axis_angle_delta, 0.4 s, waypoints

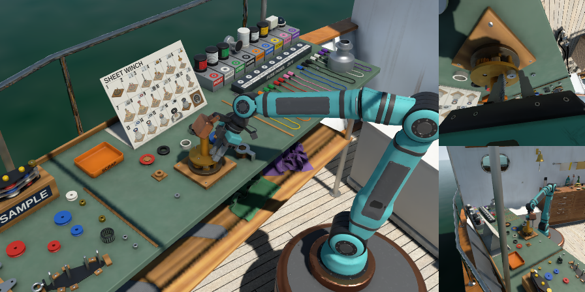R 441 356 91, 15 51 -85, -96 27 0, 28. Base. Camera -597 1037 1168, 64 -43 -64, -56 -83 0

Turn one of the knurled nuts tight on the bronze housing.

position: 0.1 0.0 -0.1; rotation: 0.01 -0.01 1.00 23.3
base: 0.0 0.0 0.0
